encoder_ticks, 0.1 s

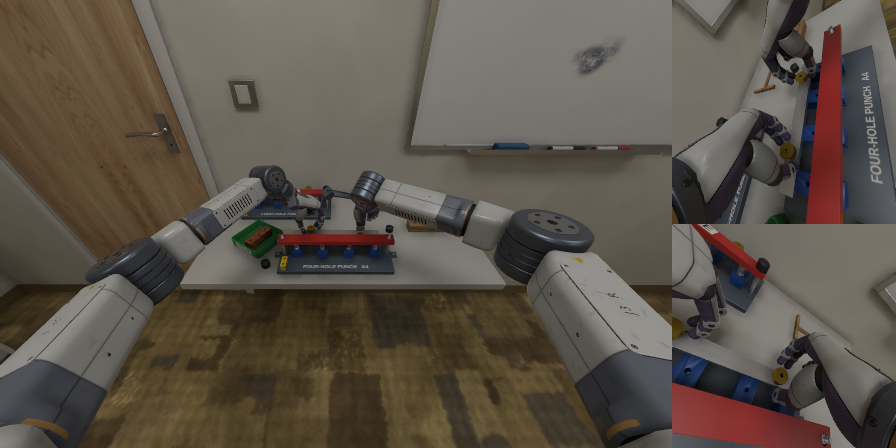R joints 85 18 -91 70 53 -70 68, 715 -77 60, 0 -1 -100, 99 -15 0, 35, tips 15 22 124, 24 72 125, 7 72 125, -10 41 64, -21 39 57. L joints 75 21 -66 56 83 -63 -26, 715 84 59, 0 1 -100, -58 82 1, 35, tips 15 -22 125, 24 -72 125, 6 -72 126, -10 -40 64, -22 -39 56. Torso joints 560. Base. Head 0 38. Camera 136 1 528, 79 0 -62, 0 -100 0
3019,2258,1013,2848,2648,1251,2817,35,15,22,124,24,72,125,7,72,125,-10,41,64,-21,39,57,2898,2282,1292,2690,2992,1332,1754,35,15,-22,125,24,-72,125,6,-72,126,-10,-40,64,-22,-39,56,560,0,0,2048,2050,2482

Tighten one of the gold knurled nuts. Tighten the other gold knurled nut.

3010,2310,1026,2858,2747,1391,2544,35,15,22,124,24,72,125,7,73,125,-10,41,66,-21,39,59,2898,2314,1239,2806,2817,1373,2133,35,15,-22,125,23,-72,125,6,-72,126,-10,-40,66,-22,-40,58,561,0,0,2048,2050,2482
